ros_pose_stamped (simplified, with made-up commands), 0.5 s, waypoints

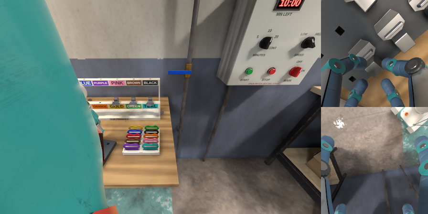R 537 -218 520, 0 0 -100, 0 100 0, 126, tips 0 -73 123, 72 0 123, 0 72 123, -72 0 123. L 95 526 60, 0 1 -100, -69 72 1, 31, tips 0 22 123, 23 0 123, 0 -23 123, -22 0 123. Base. Head 55 35. Camera 126 72 455, 47 67 -57, 82 -57 0
right_pose: {position: {x: 0.5370, y: -0.2183, z: 0.5199}, orientation: {x: 0.000, y: -1.000, z: 0.001, w: 0.000}}
right_gripper: {position: 0.1261}
right_thumb: {thumb_x: 0.0000, thumb_y: -0.0726, thumb_z: 0.1232}
right_index: {index_x: 0.0724, index_y: 0.0000, index_z: 0.1233}
right_middle: {middle_x: 0.0000, middle_y: 0.0724, middle_z: 0.1233}
right_ring: {ring_x: -0.0724, ring_y: 0.0000, ring_z: 0.1233}
left_pose: {position: {x: 0.0953, y: 0.5265, z: 0.0596}, orientation: {x: -0.374, y: 0.927, z: 0.005, w: 0.003}}
left_gripper: {position: 0.0315}
left_thumb: {thumb_x: 0.0000, thumb_y: 0.0223, thumb_z: 0.1228}
left_index: {index_x: 0.0229, index_y: 0.0000, index_z: 0.1228}
left_middle: {middle_x: 0.0000, middle_y: -0.0226, middle_z: 0.1229}
left_ring: {ring_x: -0.0222, ring_y: 0.0000, ring_z: 0.1232}
base: {forward: 0.0000, left: 0.0000, turn_left: 0.000}
head: {pan: 0.958, tilt: 0.609}

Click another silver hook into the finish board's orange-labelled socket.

right_pose: {position: {x: 0.5370, y: -0.2182, z: 0.5199}, orientation: {x: 0.000, y: -1.000, z: 0.001, w: 0.000}}
right_thumb: {thumb_x: 0.0000, thumb_y: -0.0725, thumb_z: 0.1232}
right_middle: {middle_x: 0.0000, middle_y: 0.0723, middle_z: 0.1233}
left_pose: {position: {x: 0.0951, y: 0.5253, z: 0.0463}, orientation: {x: -0.374, y: 0.928, z: 0.005, w: 0.002}}
left_gripper: {position: 0.0170}
left_thumb: {thumb_x: 0.0000, thumb_y: 0.0146, thumb_z: 0.1228}
left_index: {index_x: 0.0155, index_y: 0.0000, index_z: 0.1228}
left_middle: {middle_x: 0.0000, middle_y: -0.0147, middle_z: 0.1230}
left_ring: {ring_x: -0.0130, ring_y: 0.0000, ring_z: 0.1233}
base: {forward: -0.0002, left: 0.0000, turn_left: 0.000}
